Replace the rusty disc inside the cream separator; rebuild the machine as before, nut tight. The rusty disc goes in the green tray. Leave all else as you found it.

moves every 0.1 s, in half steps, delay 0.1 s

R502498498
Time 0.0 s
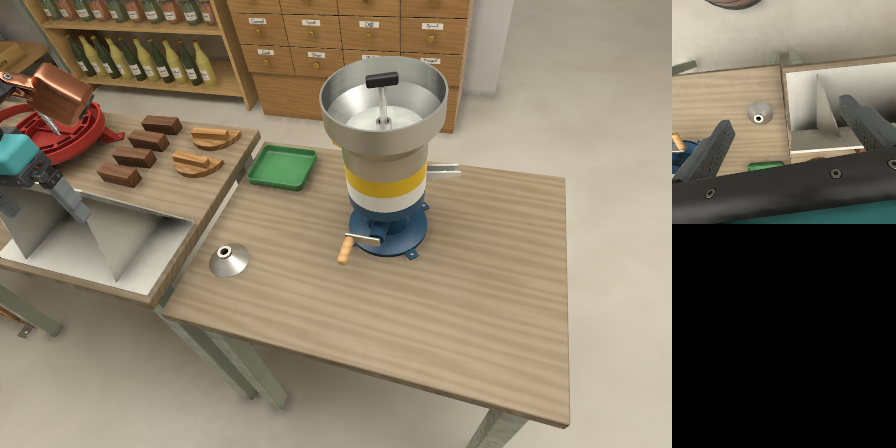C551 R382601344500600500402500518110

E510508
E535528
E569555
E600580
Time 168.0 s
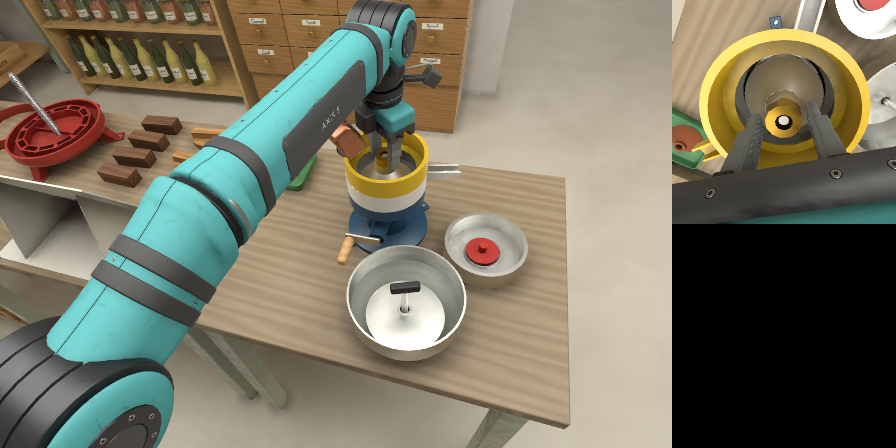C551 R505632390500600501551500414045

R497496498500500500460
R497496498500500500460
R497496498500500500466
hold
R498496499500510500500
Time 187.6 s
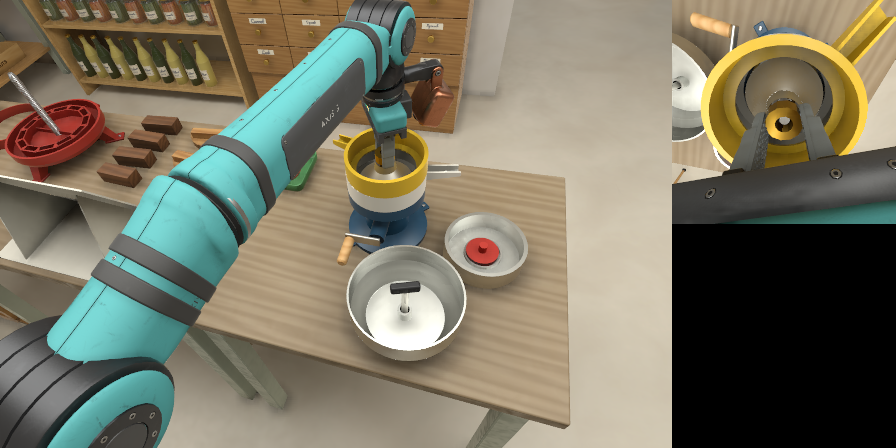C551 R505631390500600500451500587033

R496492498500380500500
R497492498500404500500
R497492497500438500500
hold
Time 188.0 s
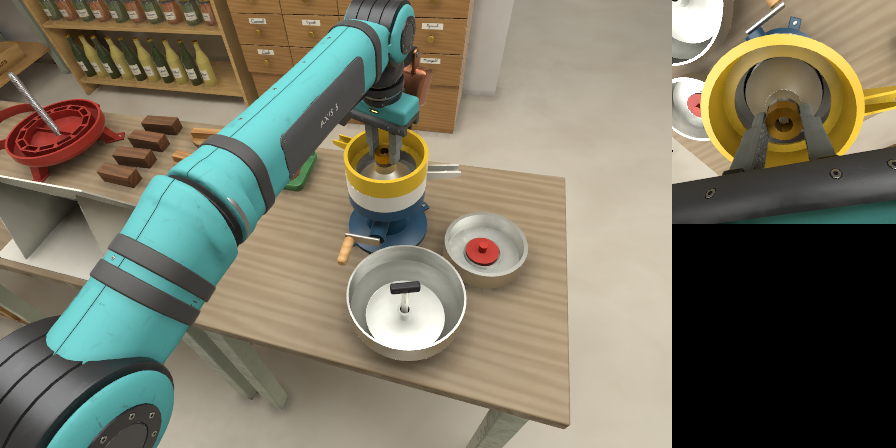C551 R504630390500600500415500553033

R499496498
hold
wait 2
R497500499
R497502499
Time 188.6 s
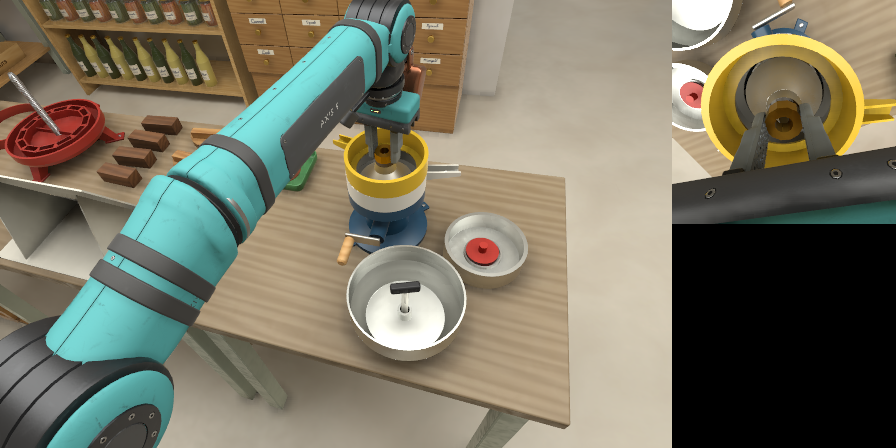C551 R505630390500600500413500550033

R497506499
R499506498
hold
hold
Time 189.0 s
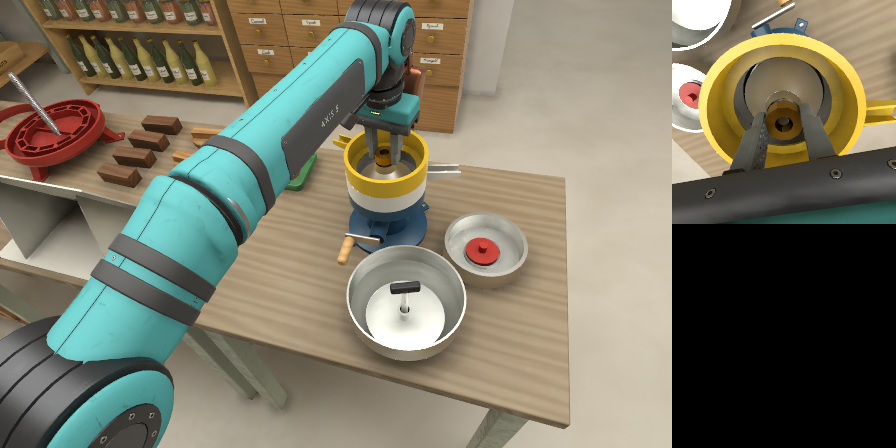C551 R505632390500600500413500550033

hold
R496482498
R496464498
R488434495500498500500
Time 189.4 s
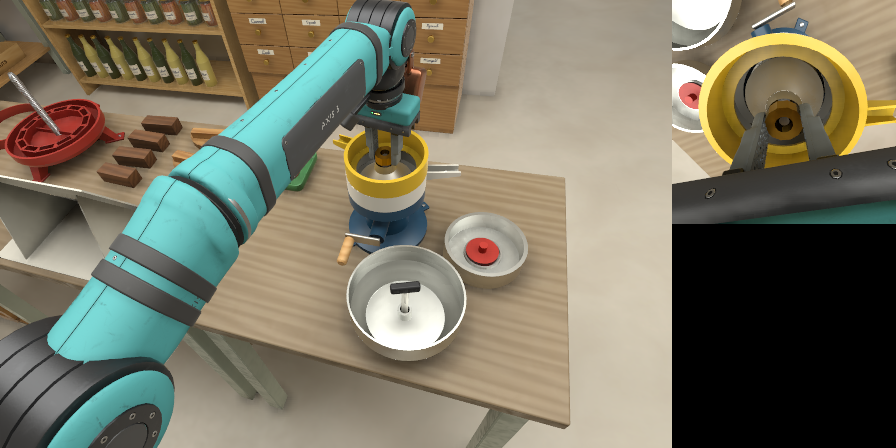C551 R505630390500600500413500550033

R475416489500496500500
R441420476500494500500
R408440462500492500500
R383482453500490500500
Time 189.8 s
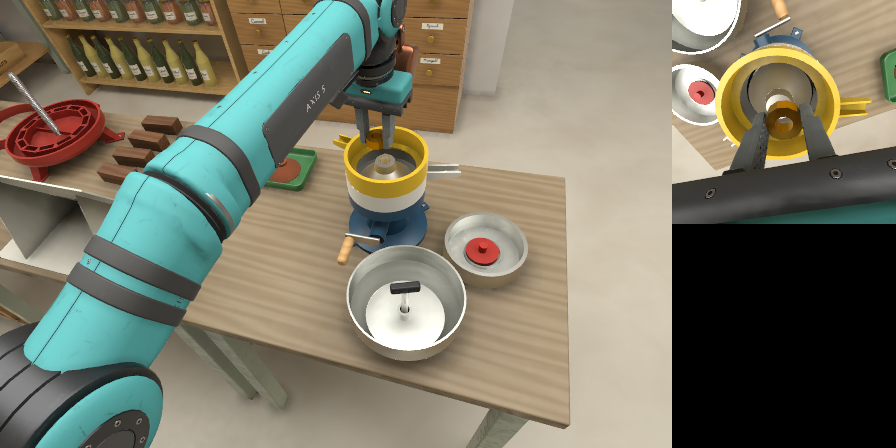C551 R494617386500600500411500546033

R376522450500490500500
R381558451500490500500
R388578453501488502500
R394592455501488502500
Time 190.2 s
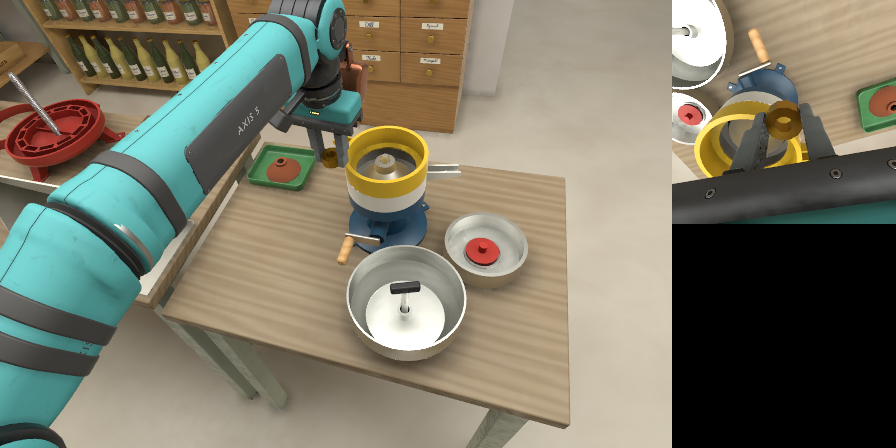C551 R477625379501600500409501541033

R401598457501488502500
R406604460500488500500
R411608463500488500500
R415614464500488500500
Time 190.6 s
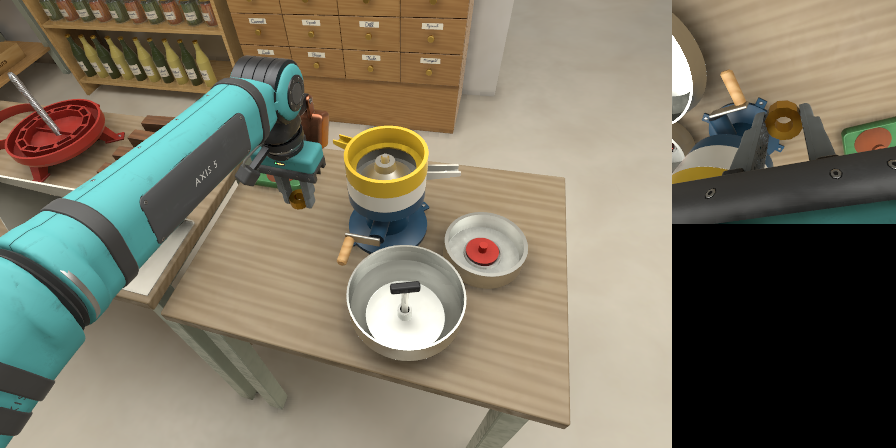C551 R461643372500600500406500535033

R422616467500488500500
R427620468500488500500
R434620471500490500500
R449616478501492502500
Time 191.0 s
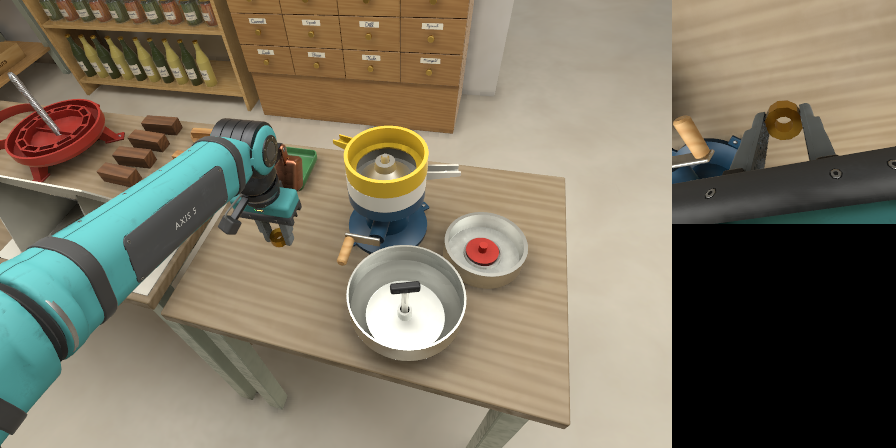C551 R449663367501600500404501528033

R466606485501494502500
R483582492
R493556496
R498530499
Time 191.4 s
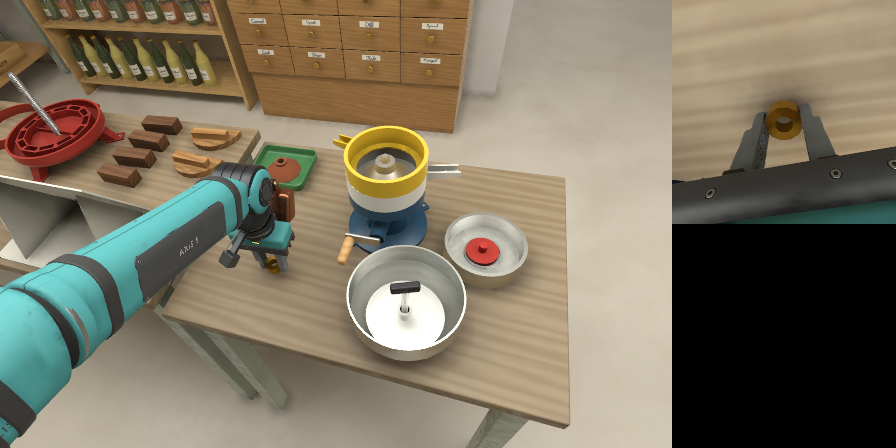C551 R444679365500600500403500526033

R499512498
hold
hold
R499500498500500500515
hold
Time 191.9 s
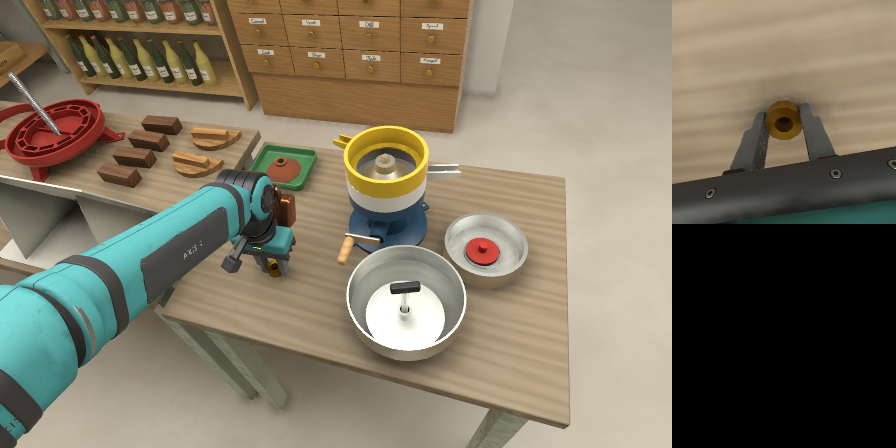C551 R444681365500600500403500526033

hold
hold
R501498498504500499500
R502498499512500497500
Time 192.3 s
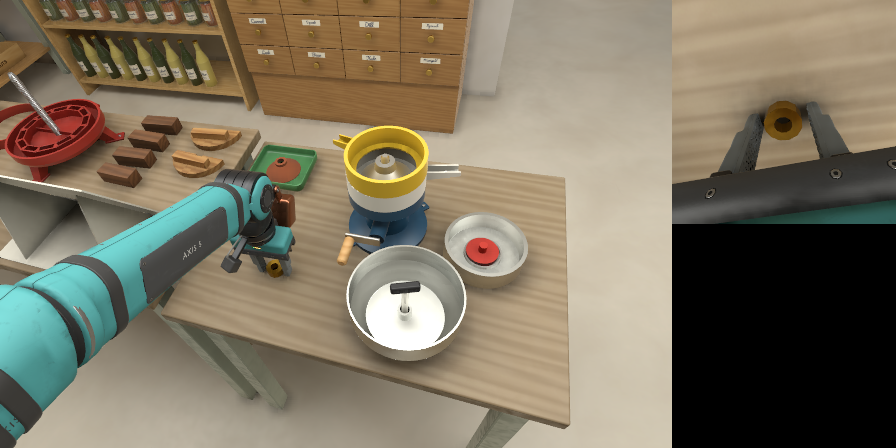C551 R444681365500600500403500526047

R502496501523500494500
R501494502533500491500
R501494504541500489500
R501492504543500489500
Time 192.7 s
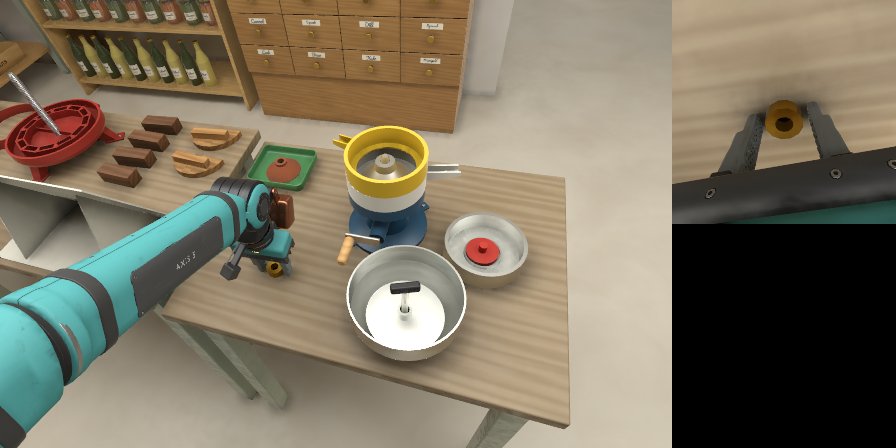C551 R444680366504599513403500526048

R501492502544500488500
R499492502544500488500
R498492501544500488500
R498492501544500488500
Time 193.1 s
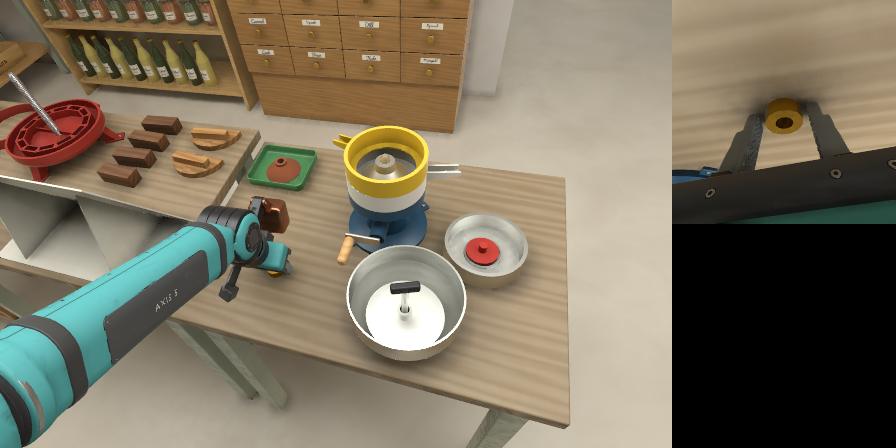C551 R444680367510592538403500526048

R500494500543500489500
R500494500543500489500
R500496500541500489500
R499496498535500491500
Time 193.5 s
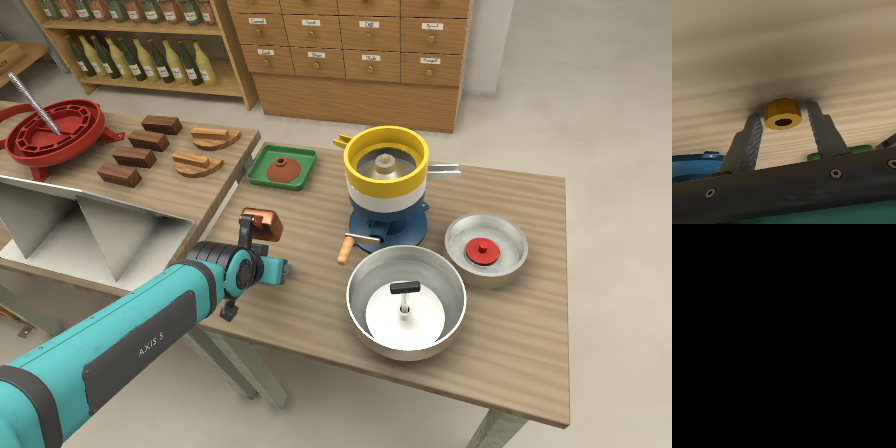C551 R444679367516579559403500526048

R498496499525500493500
hold
hold
R499496498502500499500
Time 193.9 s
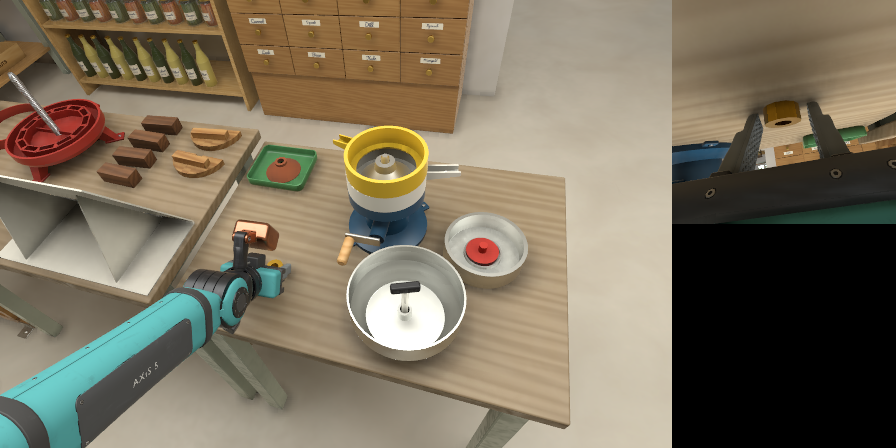C551 R444679367519570569403500526048

hold
hold
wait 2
R502500499
hold
